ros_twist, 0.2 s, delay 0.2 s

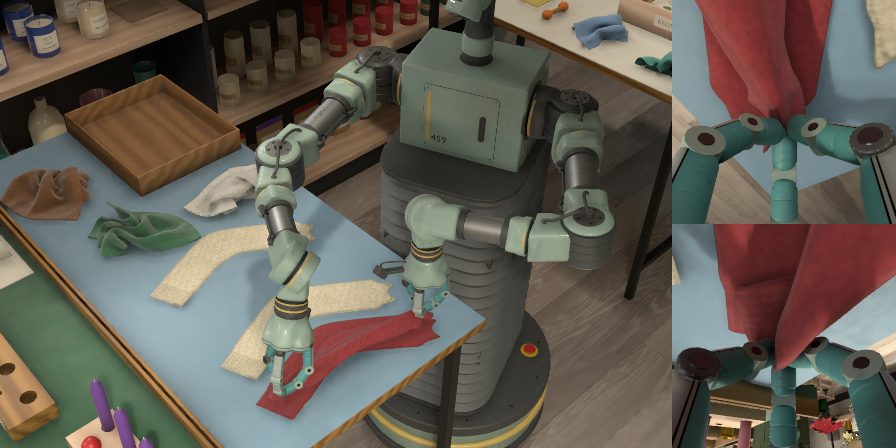R 735 -92 46, 40 6 -91, 31 93 20, 2, tips 0 -10 145, 7 4 143, -8 4 143. L 436 62 44, 1 0 -100, -40 -92 0, 0, tips 0 11 144, 6 -4 143, -5 -2 142. Base. Camera 1600 472 1315, -68 -35 -65, -44 90 -2

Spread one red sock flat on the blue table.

right_twist: {linear: {x: -0.010, y: -0.038, z: 0.038}, angular: {x: 0.00, y: 0.00, z: 0.00}}
right_gripper: {position: 0.000}
right_thumb: {thumb_x: 0.000, thumb_y: 0.000, thumb_z: 0.000}
right_index: {index_x: 0.000, index_y: 0.000, index_z: 0.000}
right_middle: {middle_x: 0.000, middle_y: 0.000, middle_z: 0.000}
left_twist: {linear: {x: -0.009, y: -0.037, z: 0.040}, angular: {x: 0.00, y: 0.01, z: -0.04}}
left_gripper: {position: 0.000}
left_thumb: {thumb_x: 0.000, thumb_y: 0.000, thumb_z: 0.000}
left_index: {index_x: 0.000, index_y: 0.000, index_z: 0.000}
left_middle: {middle_x: 0.000, middle_y: 0.000, middle_z: 0.000}
cmd_vel: {linear: {x: 0.000, y: 0.000}, angular: {z: 0.00}}
